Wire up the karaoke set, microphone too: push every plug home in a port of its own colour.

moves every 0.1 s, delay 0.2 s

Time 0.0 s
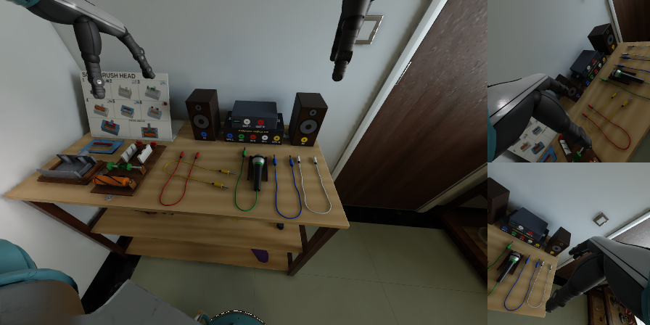C545 R539519327500600500537500593096t515488623i521606624m504606625e582497260 L441530338501600499463499407096t515512623i521394624m504394625e380527290 E522545

hold
B502502504
B506508516
B512516531
B517523545
B521529557
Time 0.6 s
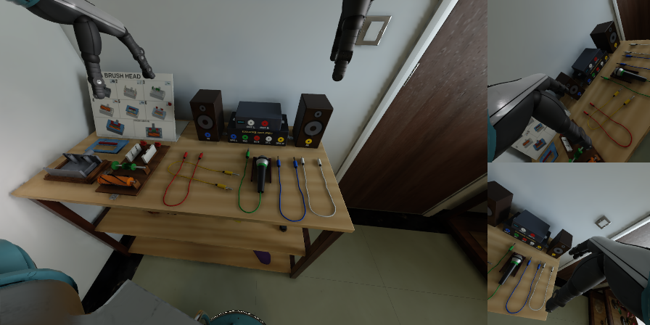C545 R539519328500600500537500593096t515488623i521606624m504606625e583497259 L441530338500600499463500407096t515512623i521394624m504394625e381527291 E522545

B524533565
B525536569
B525536569
B524534566
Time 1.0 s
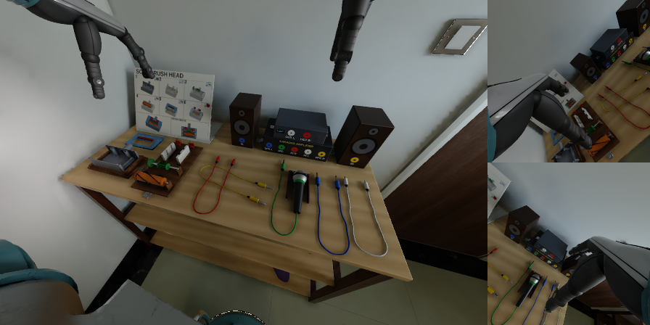C545 R539519327500600500537500593096t515488623i521606624m504606625e585497255 L441530338501600499463500407096t515512623i521394624m504394625e384527291 E522545

B522530559
B518525549
B513519536
B508511522
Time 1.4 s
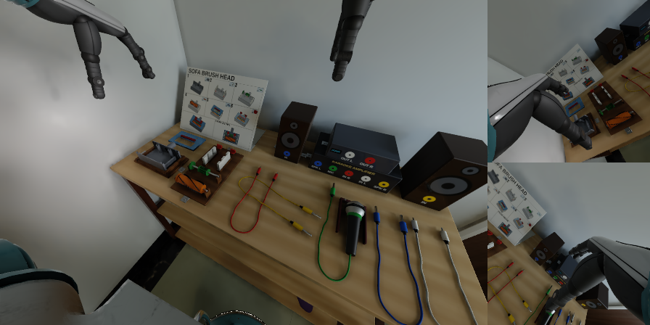C545 R539519327500600500537500593096t515488623i521606624m504606625e584497257 L441530338501600499463500407096t515512623i521394624m504394625e383527290 E522545

hold
hold
hold
hold
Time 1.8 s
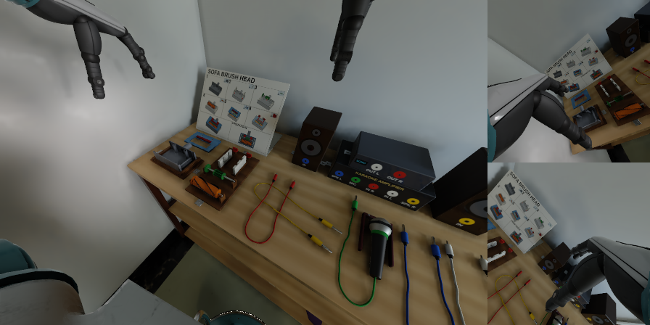C545 R539519327500600500537500593096t515488623i521606624m504606625e582497260 L441530338501600499463499407096t515512623i521394624m504394625e380527290 E522545

hold
hold
hold
E496500
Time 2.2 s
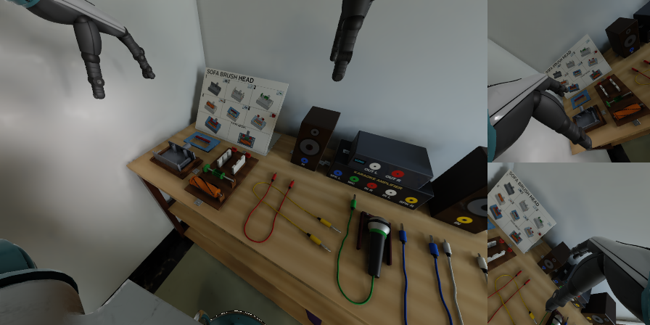C545 R539519327500600500537500593096t515488623i521606624m504606625e582497260 L441530338501600499463499407096t515512623i521394624m504394625e380527290 E522545

E477501
E446503
E412505
E387506
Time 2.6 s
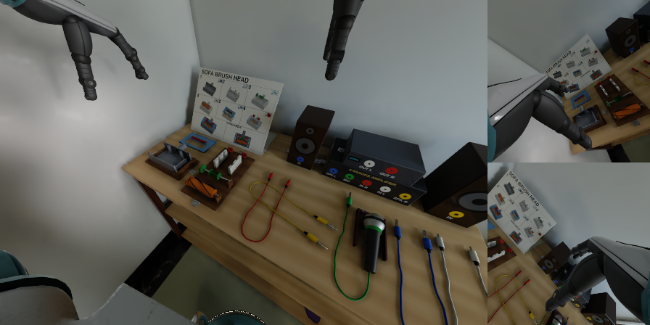C545 R534519329500600500532500595096t515488623i521606624m504606625e581497264 L435530335501600499468499405096t515512623i521394624m504394625e377527284 E519545

E377506
E385505
E409504
E444503
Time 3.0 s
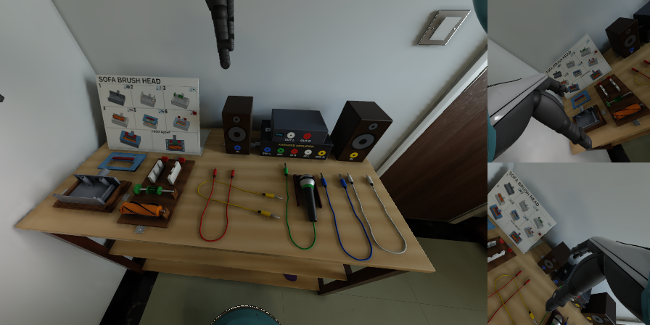C547 R485518334500600500485500599096t515488623i521606624m504606625e556496298 L395530294501600500515499401096t515512623i521394624m504394625e367526222 E492546

hold
hold
hold
hold
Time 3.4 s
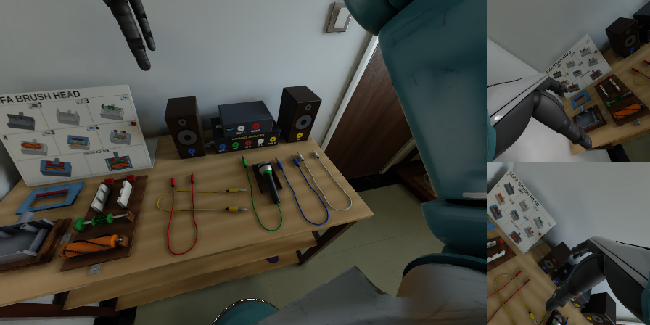C547 R459518327500600500461500592096t515488623i521606624m504606625e538496310 L382529266501600500539499408096t515512623i521394624m504394625e373526189 E477547

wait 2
R500499500 L500499500
R500494499e494507505 L500494499e499500504
R501485498e488511508 L501485498e498496508
R500479498501500500500e485508505 L501480499500500500500e498491510
R500478499e485504501 L500479500e499490511
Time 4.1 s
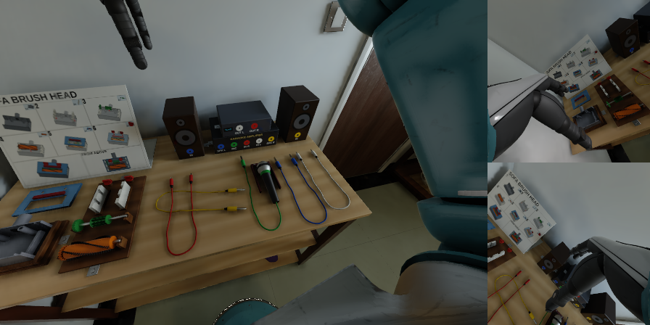C547 R459518327500600500461500592096t515488623i521606624m504606625e536498311 L382529265501600500539500408096t515512623i521394624m504394625e373526190 E477547

R500483501500500500500e485506500 L499483501e498492511
R499492503e485512501 L499491502e498500514
R499499503e488512501 L499498502e499507512
hold
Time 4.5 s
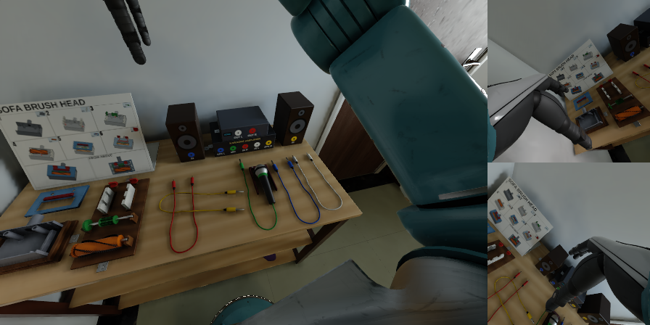C547 R457517330499600501460499592096t515488623i521606624m504606625e528509316 L381529268501600500539500408096t515512623i521394624m504394625e371531198 E477547

hold
R500500499500500500500
R500500499
Rm500499500
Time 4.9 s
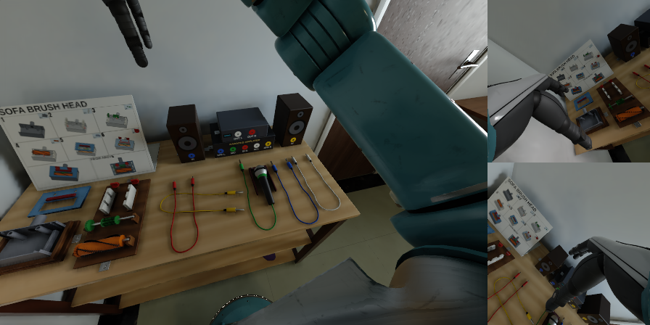C547 R457518332500600501461499592096t515488623i521606624m504606625e525513317 L380530269501600500539500408096t515512623i521394624m504394625e370534201 E477547

Ri498500500m500485500
Ri496500500m500453485
Ri495500500m501445465
Rm502458453
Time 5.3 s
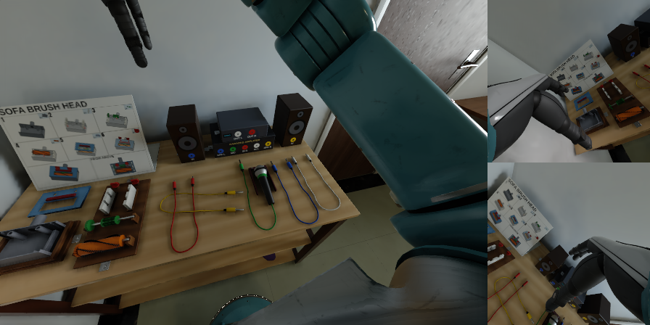C547 R457518331500600500461500592096t515488623i520606624m504597625e525513317 L380530269501600500539500408096t515512623i521394624m504394625e370534202 E477547

Ri498500500m502482464
hold
hold
hold
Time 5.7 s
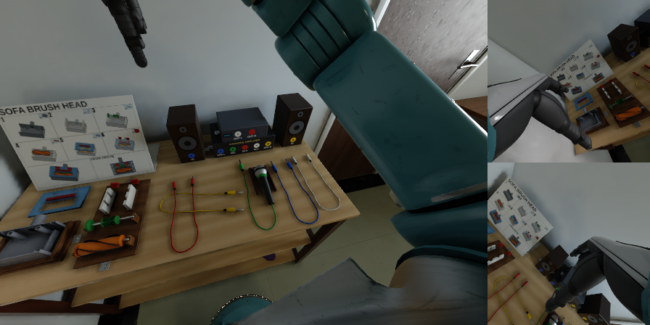C547 R457518331500600500461500592072t515488623i516604624m506544578e525513317 L380530269501600500539500408096t515512623i521394624m504394625e370534201 E477547

R502506502500498499500t500505501i499495501m500500499e505501503
R506514505500495498500t500511501i500489501e513501507
R511526509501490497500t500513501i500488501e526504513
R514536512502486495500t500511499i500487495e536507515
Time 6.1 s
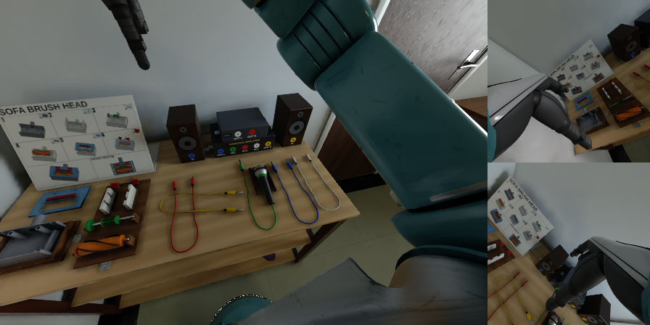C547 R458520332501600501459500591067t515491624i515602625m506544575e526514317 L380530269501600500539500408096t515512623i521394624m504394625e370534202 E477547

R518544513503483495500t500511493i500487487e542510516
R520551515503481494500t500512486i501487483e540523516
R521552516504481494500t500511484i501490487e536530514
R521552516505481495500t501509488i501490494e536537512
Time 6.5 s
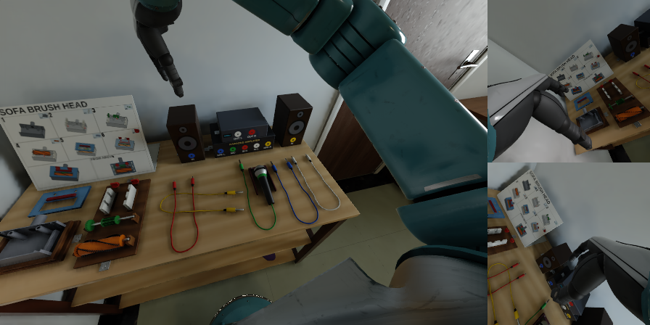C547 R464537337507600505440500580041t516507621i515582617m506544574e540517323 L380530269501600500539500408096t515512623i521394624m504394625e370534202 E477547

R521552515505480496500t501511494i501490499e534538508
R521552516505480495500t501510498i500495500e534536504
R522552516506481496500i501495500
R522553515506481497500t500501500i500498499
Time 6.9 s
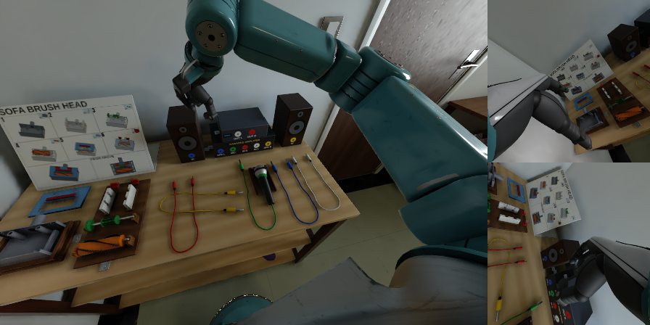C547 R474559345512598516419500559021t517520607i517570608m506544574e555532328 L380530269501600500539500408096t515512623i521394624m504394625e370534201 E477547

R522552515506480497500t500506497i502489495m500500498
R522552516507480497500t500498500i500499500m500499500
R522552516507481498500t501502500m500500501
R522552515507481499500t501508498i501494499m500500499
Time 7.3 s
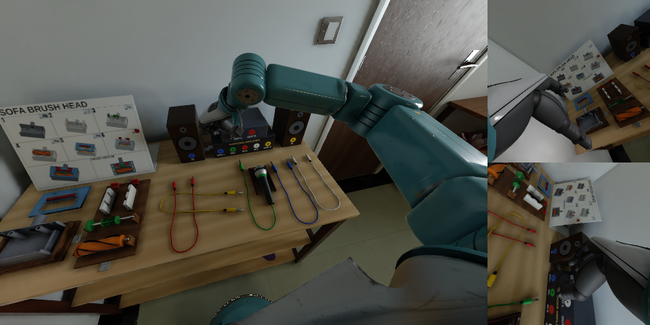C547 R483582352510595528406500533011t517527605i518563605m506544573e570546327 L380530269501600500539500408096t515512623i521394624m504394625e370534201 E477547

R522552515507481499500t500500501i500501501m500501500e527516488
R522552516507481499500t500500501
R520547515507482500500i499505502m500500501
R518541513506484501500t500499500
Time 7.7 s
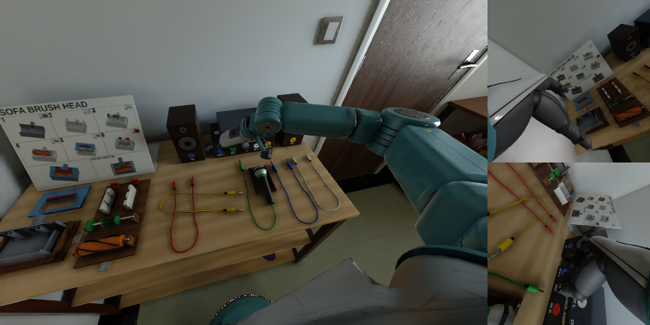C547 R492604359503592540400501505009t517530606i518562607m506544573e583555322 L380530269501600500539500408096t515512623i521394624m504394625e370534201 E477547

R514529509504488501500
R508518506503493500500
R504509503502497500500 L500500500
hold
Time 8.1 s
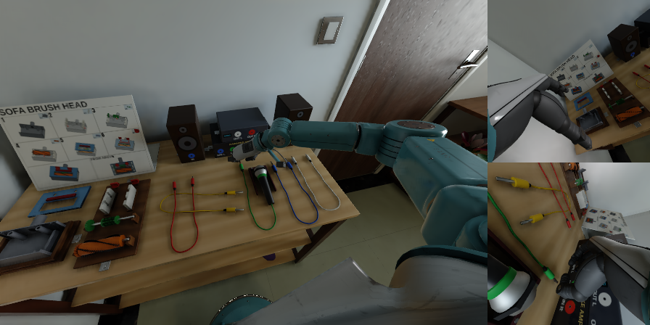C547 R499620364493588546401500485012t517528606i518566608m506544574e588560319 L380530269501600500539500408096t515512623i521394624m504394625e370534201 E477547

hold
hold
R498508502500497500500
R497517504500495500500
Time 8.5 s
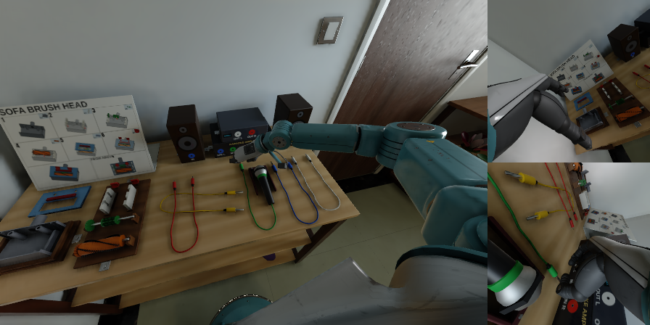C547 R499621364492588547401500483012t517528606i518566608m506544574e589560318 L380530269501600500539500408096t515512623i521394624m504394625e370534201 E477547

R497525505500495500500
R497527504500495500500
R499522502
R500514501
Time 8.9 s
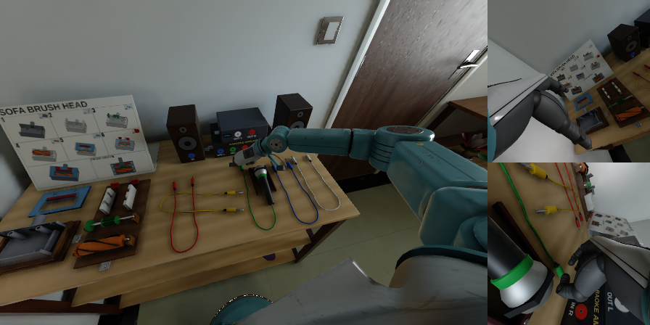C547 R498629366489588546403500477012t517528606i518566608m506544574e586563319 L380530269501600500539500408096t515512623i521394624m504394625e370534201 E477547

R500506500
hold
hold
R500502500
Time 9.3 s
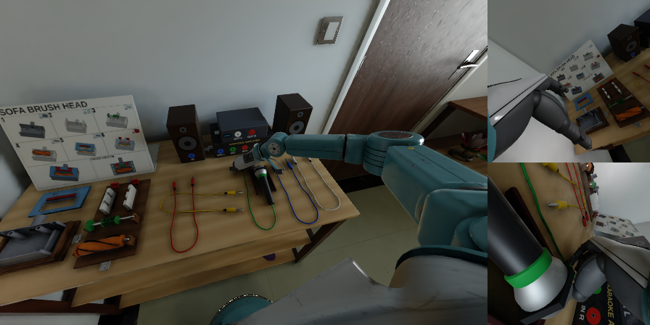C547 R498634366488588546403500475012t517528606i518566608m506544574e584566318 L380530269501600500539500408096t515512623i521394624m504394625e370534201 E477547

R500503500
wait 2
R500500500t500500501
R500498500t500503501i500498501
R500497500t500505500i500496500
Ri501495500
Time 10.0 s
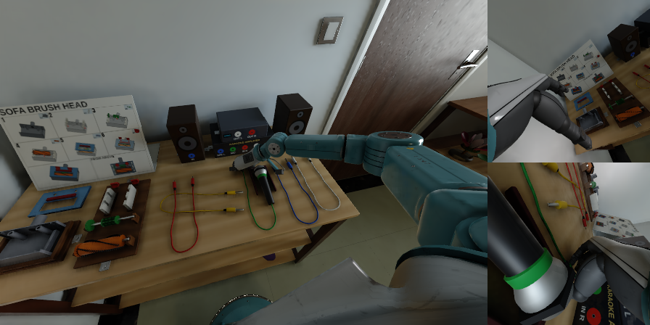C547 R498634366488588546403500475012t517528606i518565607m506544574e584566319 L380530269501600500539500408096t515512623i521394624m504394625e370534201 E477547

Ri501495500
Rt500502500i500495500
Ri500495500
Rt500499500i500499500
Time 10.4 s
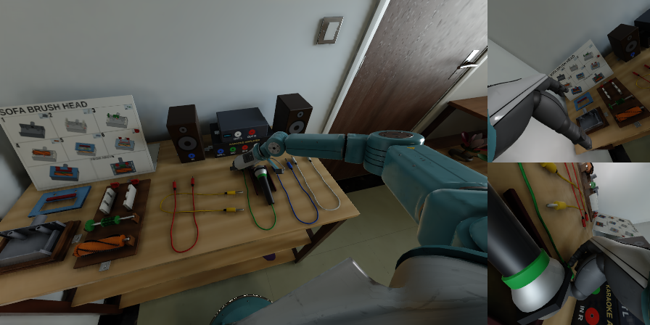C547 R498633366488588546403500475005t517532606i518561608m506544574e584566319 L380530269501600500539500408096t515512623i521394624m504394625e370534201 E477547

Rt501502498i501496498m500500499
Rt501507496i501493495m500500497
Rt501510495i502490494
Rm500500497
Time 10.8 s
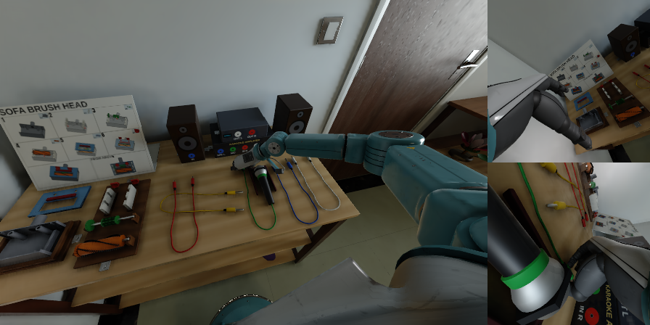C547 R498633366488588546403500475004t517532606i518558608m506544574e584566319 L380530269501600500539500408096t515512623i521394624m504394625e370534201 E477547

Rt501512494i502488494m500500497
Rm500500497
Rt501510495i502490495m500500497
Rt501506497i502493497m500500497
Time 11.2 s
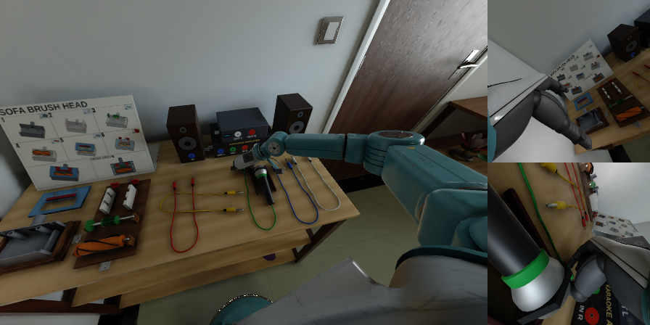C547 R498633366488588546403500475003t518533606i518558608m506544570e584566319 L380530269501600500539500408096t515512623i521394624m504394625e370534201 E477547

Rt500504498i501496498
Rt500501499i500498499m500500501
Rt500499500i499500500m500500502
Rt500498500i499501500
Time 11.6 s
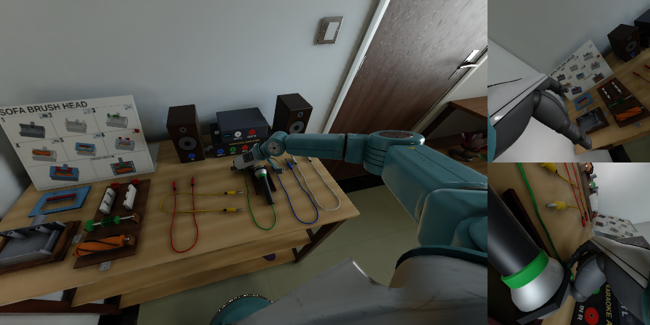C547 R498633366488588546403500475003t518533607i519558608m506544566e584566319 L380530269501600500539500408096t515512623i521394624m504394625e370534201 E477547

Rt500497500i500502500
Rt500497501i500503500
Rt500496500i500504499
Rt500499500i499505500m500500502
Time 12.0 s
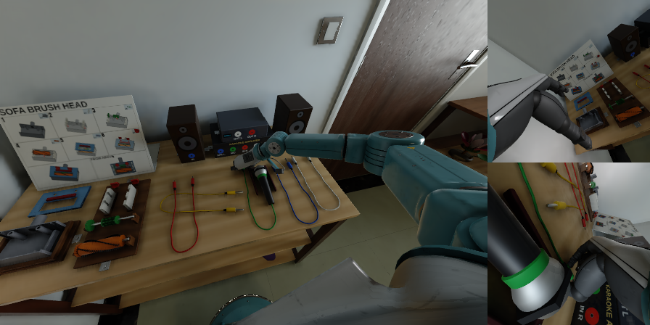C547 R498633366488588546403500475006t517531606i518560609m507544568e584566319 L380530269501600500539500408096t515512623i521394624m504394625e370534201 E477547

Ri499503500m500500504
Rm500500504
Rm500500504
R500502500
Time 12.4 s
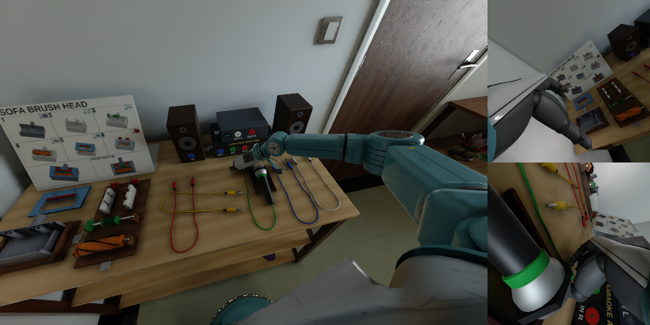C547 R498633366488588546403500475010t518529607i517565608m506544570e584566319 L380530269501600500539500408096t515512623i521394624m504394625e370534201 E477547

R500503500t500503500i500497500
Rt500505500i501494500
hold
Ri501494500
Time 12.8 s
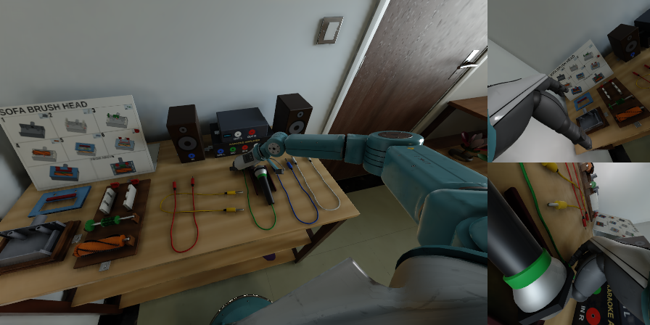C547 R498634366488588546403500475009t517530607i517564608m507544574e584566319 L380530269501600500539500408096t515512623i521394624m504394625e370534201 E477547

Rt500498499i500499499
R501502500t501502497i501496497m500500499
Rt501507495i501492495m500500497
Rt501510495i502490495
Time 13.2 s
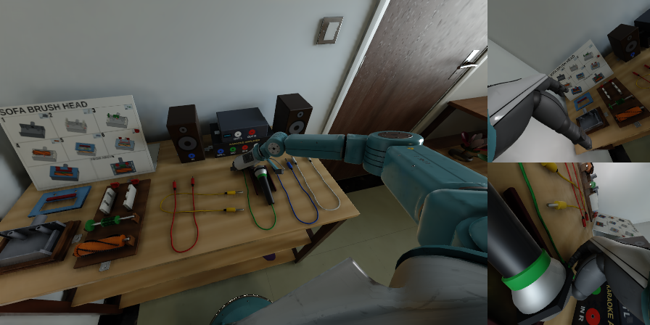C547 R498634366488588546403500475004t517532607i518560608m507544574e584566319 L380530269501600500539500408096t515512623i521394624m504394625e370534202 E477547

Ri502491496m500500497
Rt501510496i502489495m500500497
Rm500500497
Rm500500497
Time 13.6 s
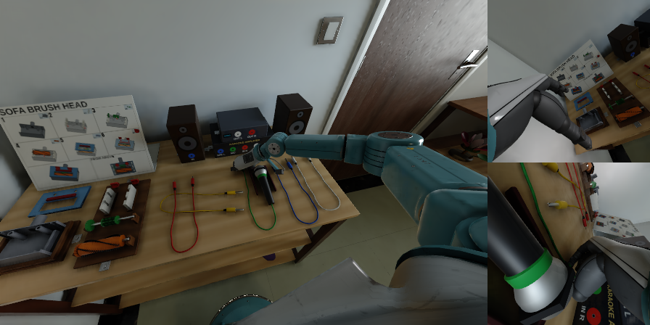C547 R498634366488588546403500475003t518534605i519559607m507544571e584566318 L380530269501600500539500408096t515512623i521394624m504394625e370534201 E477547

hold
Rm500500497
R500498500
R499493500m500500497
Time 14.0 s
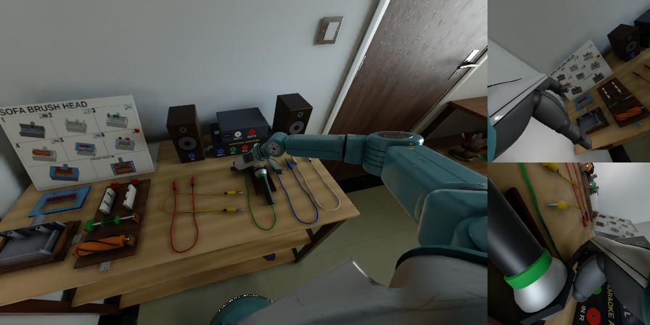C547 R498634366488588546403500475003t518534606i518559607m507544567e584566318 L380530269501600500539500408096t515512623i521394624m504394625e370534201 E477547

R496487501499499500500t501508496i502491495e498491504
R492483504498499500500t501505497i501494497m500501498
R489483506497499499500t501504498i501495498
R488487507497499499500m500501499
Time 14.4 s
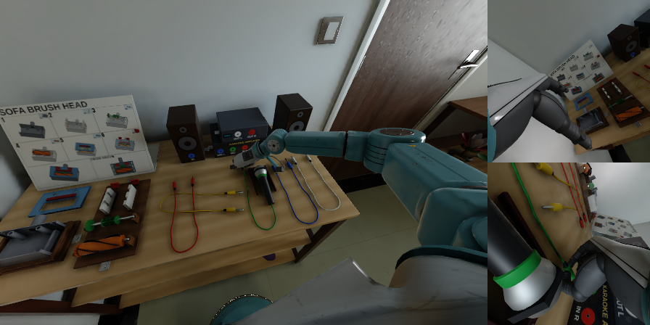C547 R497630367488588545403500474002t518534606i518558608m507544564e584565319 L380530269501600500539500408096t515512623i521394624m504394625e370534202 E477547

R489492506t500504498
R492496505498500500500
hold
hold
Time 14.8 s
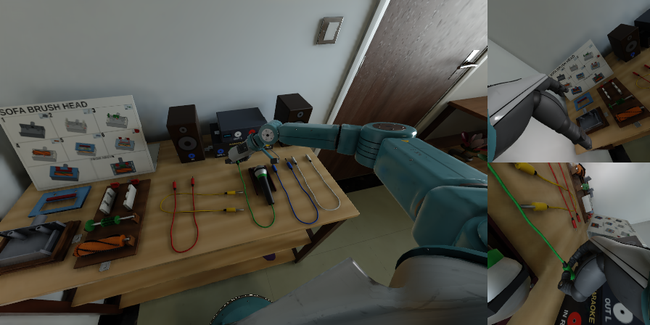C547 R492626369488590542404500474003t518534606i518559608m507545563e579563322 L380530269501600500539500408096t515512623i521394624m504394625e370534201 E477547

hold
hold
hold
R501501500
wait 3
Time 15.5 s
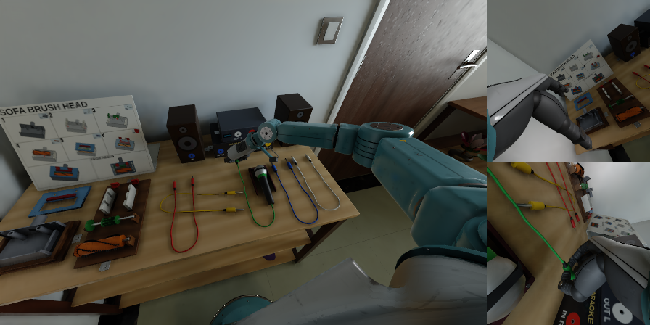C547 R492626369488591541404500474003t518534606i518559608m507545563e578563322 L380530269501600500539500408096t515512623i521394624m504394625e370534201 E477547

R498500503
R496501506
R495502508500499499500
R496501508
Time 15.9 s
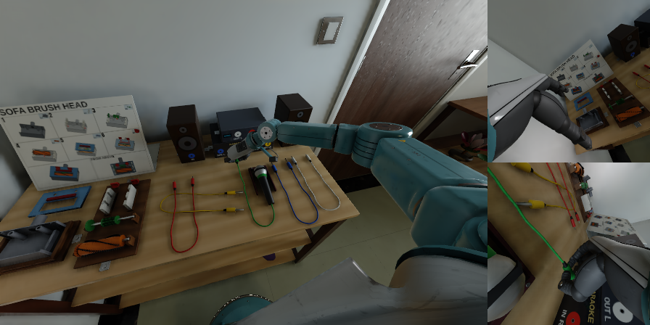C547 R491626370488591541404500474003t518534606i518559608m507545563e577563322 L380530269501600500539500408096t515512623i521394624m504394625e370534201 E477547

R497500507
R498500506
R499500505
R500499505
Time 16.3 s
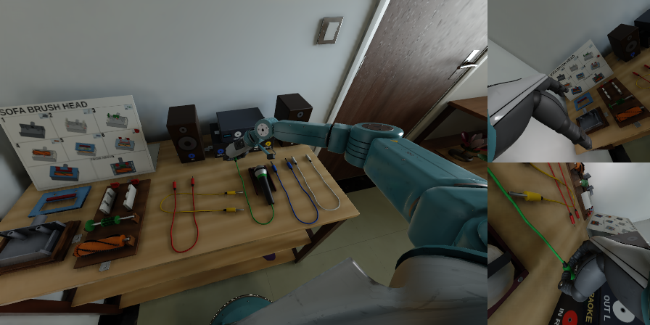C547 R490626374489591541404500473003t518534606i518559608m507545563e574564323 L380530269501600500539500408096t515512623i521394624m504394625e370534201 E477547

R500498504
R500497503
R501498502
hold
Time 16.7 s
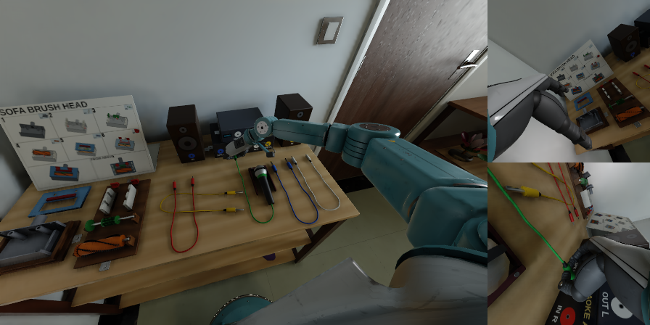C547 R490626375489591541404500473003t518534606i518559608m507545563e572564323 L380530269501600500539500408096t515512623i521394624m504394625e370534201 E477547

hold
hold
R499500504t500507497i501491495m500500501
R498500507t501512494i503487492
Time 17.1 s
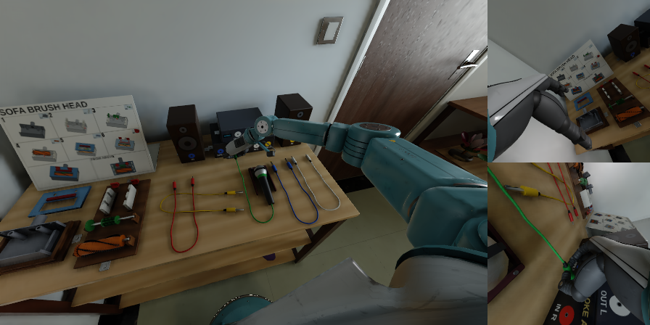C547 R490626376489591541404500473003t518534606i518559608m507545563e572564323 L380530269501600500539500408096t515512623i521394624m504394625e370534201 E477547

R498499508
R498499508t501513493i503486491
R498499510501500501500t501516492i503483490m500500499
R498499511t501519490i504481488
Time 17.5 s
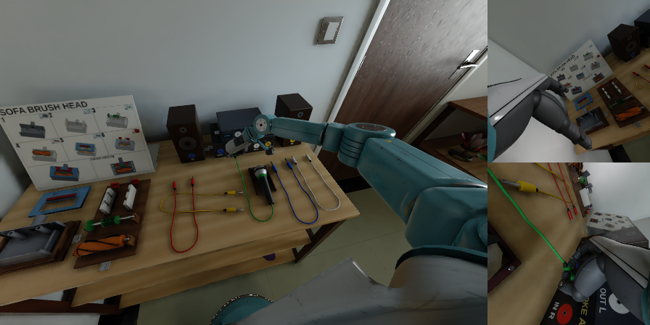C547 R489626378489591540404500473003t518534606i518558608m507545564e570564324 L380530270501600500539500408096t515512623i521394624m504394625e370534202 E477547

R498499511t501522487i504479485
R498498512501501500500t501524484i504477482
R498498514502501500500t502526482i506475480
R498497515t502527481i506474479
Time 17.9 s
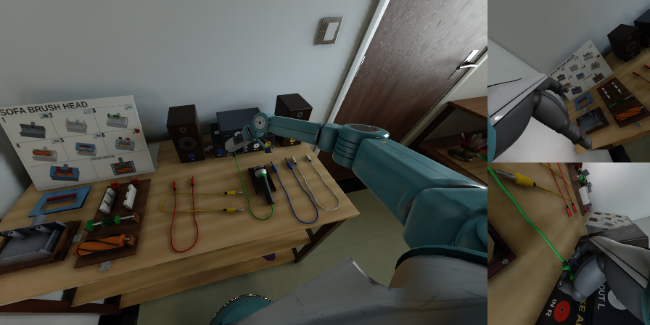C547 R488626381488591540404500472002t520534606i519558608m507545563e567565324 L380530270501600500539500408096t515512623i521394624m504394625e370534202 E477547

R498497512
hold
hold
hold
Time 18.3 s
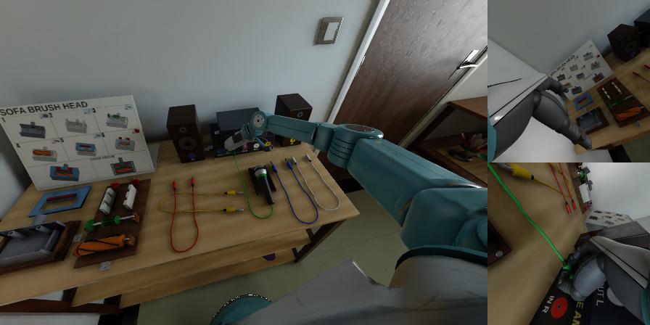C547 R488626383489590541404501472002t521535606i519558608m507545563e564566324 L380530270501600500539500408096t515512623i521394624m504394625e370534202 E477547

R500498503
R500499500t500521487i504479486
R500500500t500508496i501492496
R500500500t500499500i500500499
Rt500498500i500501500
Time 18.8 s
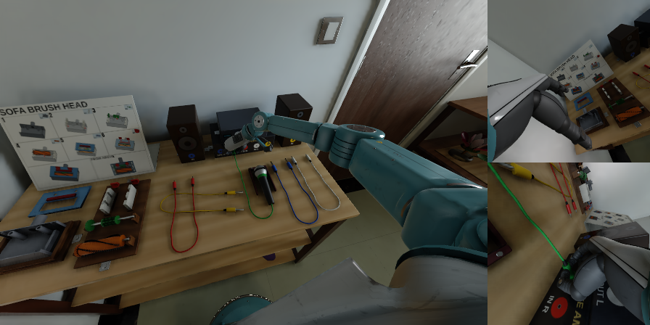C547 R488626383488590542404501472002t521535606i519558608m507545563e566566324 L380530270501600500539500408096t515512623i521394624m504394625e370534201 E477547

Rt500498500i500502500
Rt500497500i500502500
R500500500i500502500
Rt500498500
R500499500t500498500i500503500m500499503
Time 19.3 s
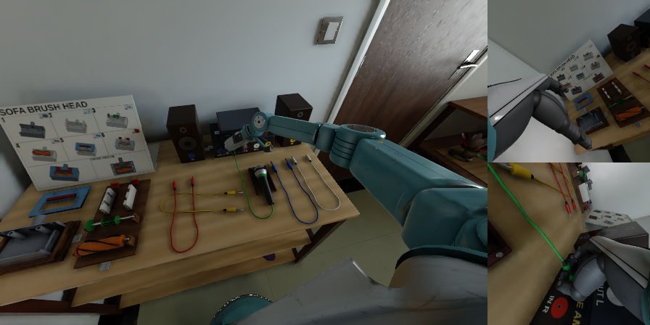C547 R488626383488590542404500473006t521532606i518561608m507545563e566566324 L380530270501600500539500408096t515512623i521394624m504394625e370534201 E477547

R500496499t498498500i499505499m500499507
R501492498m500498507
R506487495t497499500i499502500m500499507e513490502
R512483492m500500505e522487500
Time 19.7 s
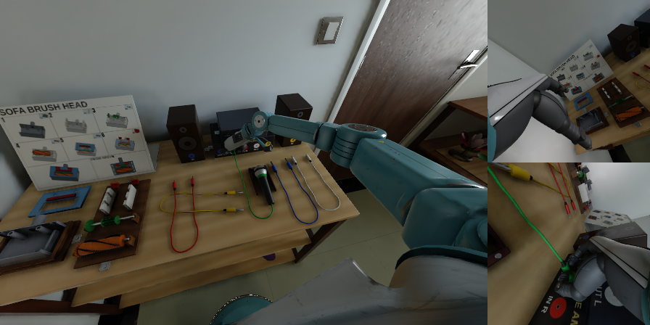C547 R488625382489590542404500473011t520529606i518565608m507544567e566565324 L380530269501600500539500408096t515512623i521394624m504394625e370534201 E477547

R523483489501500500500e532488496
R534486486e541490490
R544491483501501501500m500500501e547491485
R550496482501501501500
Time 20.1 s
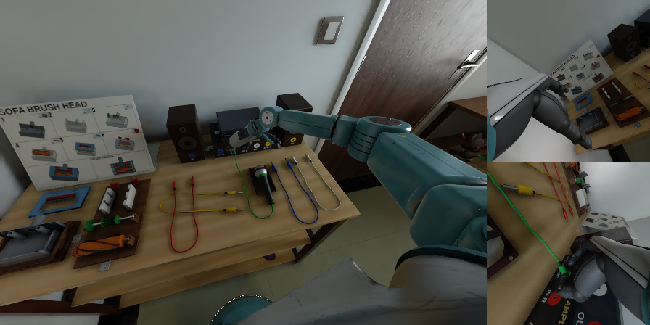C547 R495618379489589543404501473012t517528606i517566608m507543573e575560323 L380530269501600500539500408096t515512623i521394624m504394625e370534202 E477547

R553501481501501500500
R552504482501501500500
R547507484
R539508486501500501500
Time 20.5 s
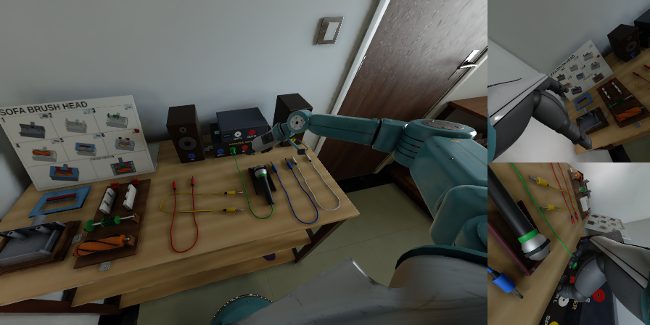C547 R517617371489588545403501475012t517528606i517566608m507543574e596557315 L380530270501600500539500408096t515512623i521394624m504394625e370534201 E477547

R528508490
R517507494
R508504498
hold
